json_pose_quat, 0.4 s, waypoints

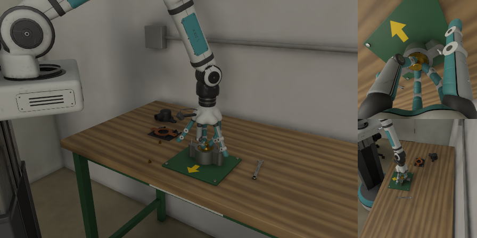R 563 40 73, -1 1 -100, 81 59 0, 16, tips 0 -15 146, 95 -30 143, 10 13 147, -10 15 146, -95 -30 143. Base. Camera 159 -820 546, 31 88 -37, 94 -34 -1
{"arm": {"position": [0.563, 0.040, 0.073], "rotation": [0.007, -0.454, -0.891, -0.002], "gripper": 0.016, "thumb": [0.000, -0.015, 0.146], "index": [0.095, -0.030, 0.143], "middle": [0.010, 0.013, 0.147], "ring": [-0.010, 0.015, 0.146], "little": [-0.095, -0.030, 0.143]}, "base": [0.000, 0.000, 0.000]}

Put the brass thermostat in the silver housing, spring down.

{"arm": {"gripper": 0.019, "thumb": [0.000, -0.016, 0.146], "index": [0.096, -0.030, 0.143], "middle": [0.010, 0.014, 0.146], "ring": [-0.010, 0.016, 0.146], "little": [-0.096, -0.030, 0.143]}}
